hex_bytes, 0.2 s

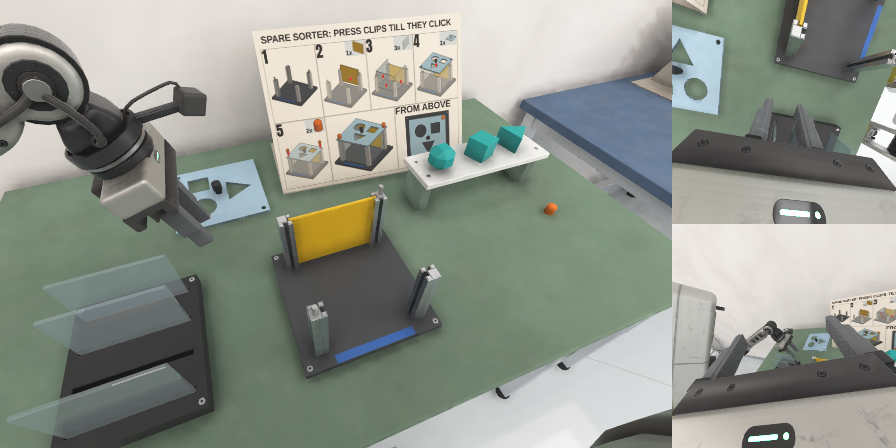R 185 -64 144, -81 7 59, 58 25 77, 110. L -175 305 273, 28 95 10, 35 0 -94, 30. Base. Head -14 48. Camera 459, 0 74 67, 100 0 0

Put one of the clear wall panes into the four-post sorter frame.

8008008008008008000005D67FE774800800800B91800800800800800
